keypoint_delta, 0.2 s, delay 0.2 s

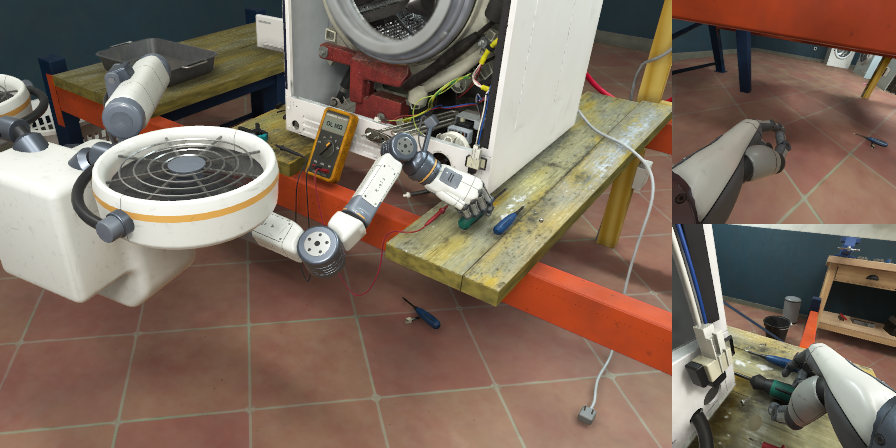R 302 652 1116, 43 85 31, 78 -18 -60, 27, tips 14 18 124, 15 75 125, 7 43 73, -10 40 65, -22 40 58. L -364 982 1414, 71 69 -8, -20 8 -98, 0, tips 33 -78 94, 28 -110 122, 6 -40 64, -10 -38 59, -22 -38 55. Camera 1238, 1 53 85, 100 -1 0

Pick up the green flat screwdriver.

R496477493500497509507496503t500500500i500500500m500500501r500500500l500499501 Lt500500501i500500500m500500500r500501500l500500500
